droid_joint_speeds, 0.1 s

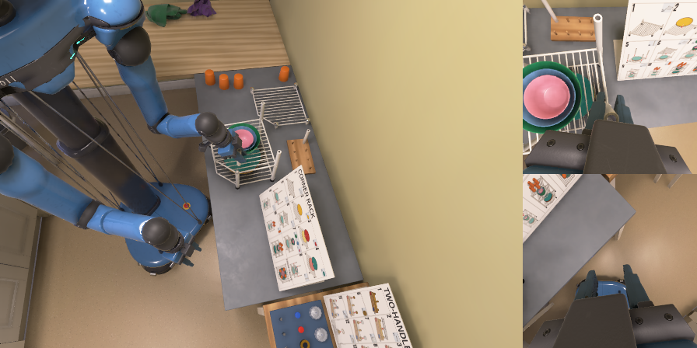R joints -16 4 119 -2 -103 5, 491 -106 1019, 33 6 -94, 18 -98 0, 44. L joints 1 -8 141 -15 -106 21, 421 278 1079, 43 26 -86, 51 -86 0, 18. Torso joints 783. Base. Camera 717 -148 1997, -19 40 -90, 83 55 7

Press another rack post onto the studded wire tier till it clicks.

[0.00, 0.00, 0.00, 0.00, 0.00, 0.00, 0.53, -0.07, -0.12, -0.10, -0.02, 0.19, 0.11, 1.00, 0.000, 0.000, 0.000, 0.00]
